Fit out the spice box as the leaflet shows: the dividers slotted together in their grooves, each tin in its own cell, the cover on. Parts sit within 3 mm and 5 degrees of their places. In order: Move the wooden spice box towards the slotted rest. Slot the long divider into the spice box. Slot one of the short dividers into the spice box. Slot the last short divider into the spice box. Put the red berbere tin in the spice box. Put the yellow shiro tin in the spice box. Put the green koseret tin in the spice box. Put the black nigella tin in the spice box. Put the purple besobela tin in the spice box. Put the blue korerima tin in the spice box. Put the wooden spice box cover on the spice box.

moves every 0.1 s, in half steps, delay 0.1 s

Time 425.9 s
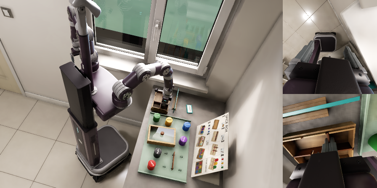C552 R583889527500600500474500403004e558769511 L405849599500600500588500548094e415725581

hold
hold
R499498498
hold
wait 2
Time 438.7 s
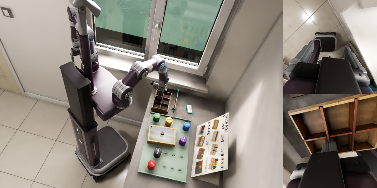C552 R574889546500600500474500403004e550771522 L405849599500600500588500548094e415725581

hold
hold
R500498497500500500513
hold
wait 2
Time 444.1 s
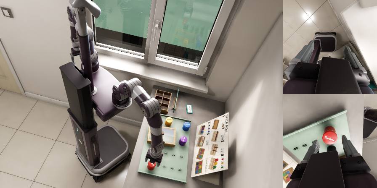C552 R552873395500600500408500538072e534754420 L405849599500600500588500548094e415725582

hold
R499514498
R499532498
R500542500
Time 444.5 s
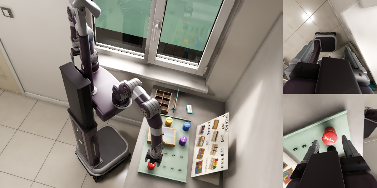C552 R552876395500600500408500538072e535755419 L405849599500600500588500548094e415725582

R500538500
R500522500
hold
R501498502
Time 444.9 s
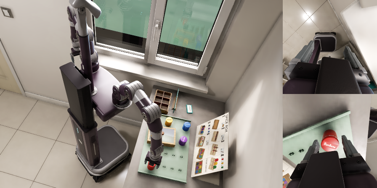C552 R552882395500600500408500538072e536762417 L405849599500600500588500548094e415725582

R501498502500500500460
R501498502500500500460
R500498500500500500460
R500498500500500500490
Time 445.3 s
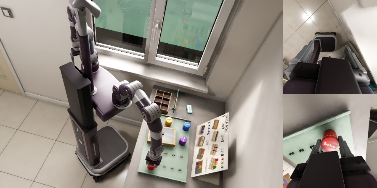C552 R552882395500600500408500538050e536762417 L405849599500600500588500548094e415725582

R500498500500500500490
R500498503500500500490
hold
hold
R500498500
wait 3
R501480502
R501458502
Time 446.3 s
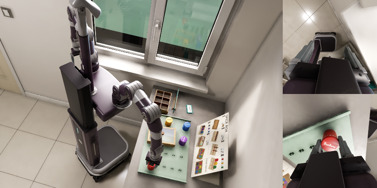C552 R552882395500600500408500538050e536762417 L405849599500600500588500548094e415725582

R500428500
R500406500
R501394504500500500500
R502392513500498500500
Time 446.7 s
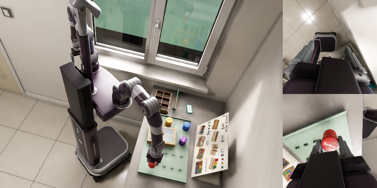C552 R552868394501600500407501538050e533750421 L405849599500600500588500548094e415725582

R510402542501492502500
R520422574501486502500
R526454604501482502500
R529480621503478500500
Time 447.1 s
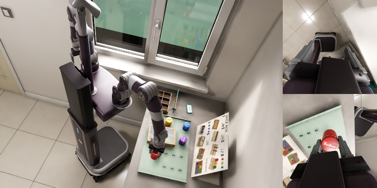C552 R554848403501600499406501533050e530734433 L405849599500600500588500548094e415725582

R530496630503476500500
R531500632503474500500
R531500632503474500500
R530498630503476500500
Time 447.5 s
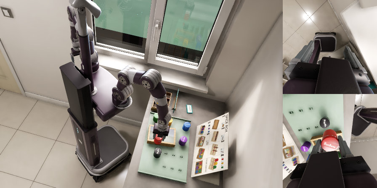C552 R561846429500600498401500517050e533729448 L405849599500600500588500548094e415725581

R530498630504476499500
R530500630504474499500
R532500629503474498500
R533500631502476499500
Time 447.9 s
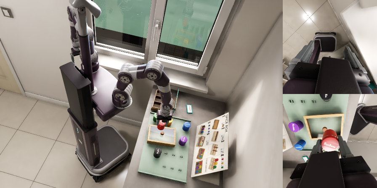C552 R567846457500600499400500499050e538727464 L405849599500600500588500548094e415725581

R533500631503476500500
R530500630504474499500
R530500630504474499500
R532500629503476500500
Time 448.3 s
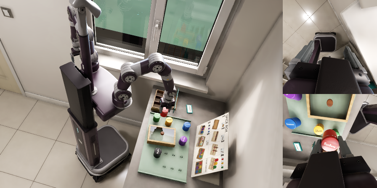C552 R574846484500600498402500481050e541729480 L405849599500600500588500548094e415725582

R533500631503476500500
R531500632503476500500
R530502630503474500500
R532502629504474499500
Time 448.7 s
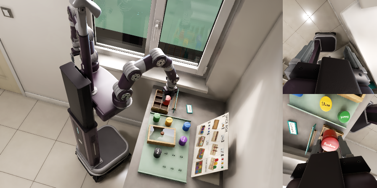C552 R581846512500600499407499464050e544734495 L405849599500600500588500548094e415725581

R532504629503476498500
R530512623502478499500
R525538602502480499500
R518566575503484500500
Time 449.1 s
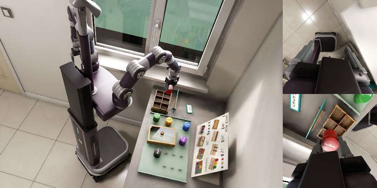C552 R588847539500600499415499448050e548743509 L405849599500600500588500548094e415725581

R510584542
R503586518503496498500
R500572503
R499552498
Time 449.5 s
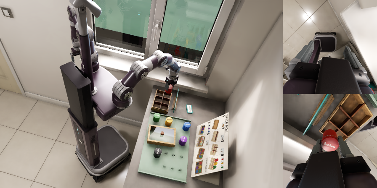C552 R590863550499600499419499442050e552759518 L405849600500600500588500548094e415725581

R498526497
R499508498
hold
hold
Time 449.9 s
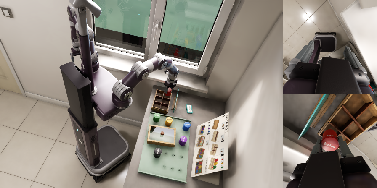C552 R590870550500600500419500442050e553764519 L405849599500600500588500548094e415725581

hold
hold
R499498496
R498498494
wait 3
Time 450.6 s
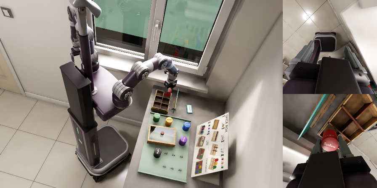C552 R590870550500600500419500442050e553764519 L405849599500600500588500548094e415725581

R500512497
R500526497
R498536497
R498536497
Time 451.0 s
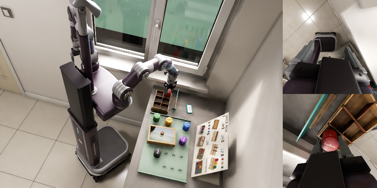C552 R590874550500600500419500442050e554766519 L405849599500600500588500548094e415725582

R498530497
R499520498
R499514498
R500512497
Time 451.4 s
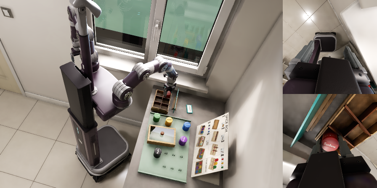C552 R590880550500600500419500442050e555772520 L405849599500600500588500548094e415725581

R500508497
hold
hold
R500498497
hold
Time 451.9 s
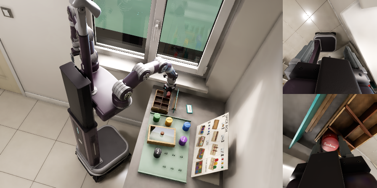C552 R590882549500600500419500441050e555773520 L405849599500600500588500548094e415725582

hold
R499498498
R499500498500500500510
R499500498500500500508
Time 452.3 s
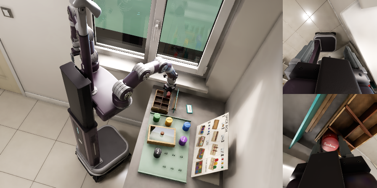C552 R590882549500600500419500442053e555773520 L405849599500600500588500548094e415725582

hold
hold
hold
hold
R500482497
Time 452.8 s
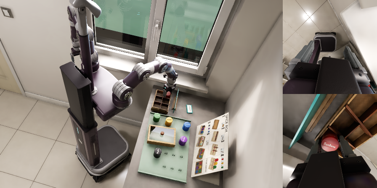C552 R590882550500600500419500442058e555773520 L405849599500600500588500548094e415725581

R500460497
R499432496
R500412490500502500500
R499406464500508500500
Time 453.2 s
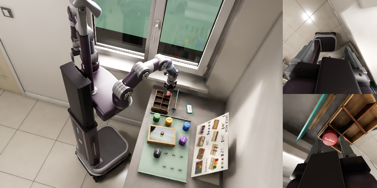C552 R590872549501600500419501442058e554766519 L405849599500600500588500548094e415725581

R497416433500516500514
R497446402498524501500
R498478379500530503500
R499494369500532503500
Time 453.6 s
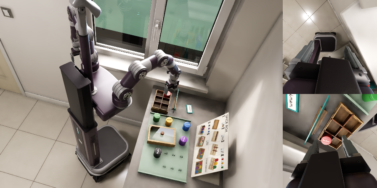C552 R590857533501600500412501453072e551750510 L405849599500600500588500548094e415725582

R496498366498534501500
R495498367498534501500
R493500368498532501500
R495508371497532500500
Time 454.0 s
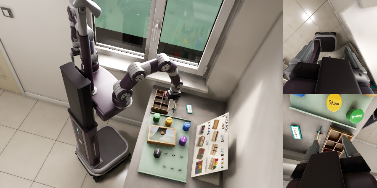C552 R589857506500600501403500476072e553743494 L405849599500600500588500548094e415725582

R497520380497530500500
R496548410498522501500
R497570443498514501500
R499568474
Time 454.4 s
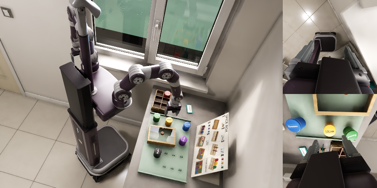C552 R589864484500600501400500494072e556745480 L405849599500600500588500548094e415725582

R499550491
R497526500
R497508500499500498500
hold
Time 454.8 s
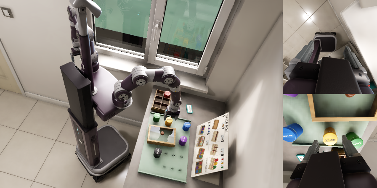C552 R589873482500600500400500496072e561753479 L405849599500600500588500548094e415725582

hold
R500516503
R501534504500498500500
R501542504
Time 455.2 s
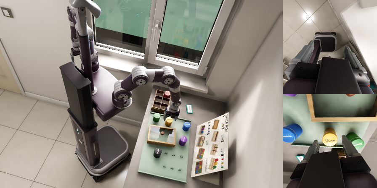C552 R589876483500600500400500496072e561754479 L405849599500600500588500548094e415725582

R501538502
R500522500
hold
R499498498
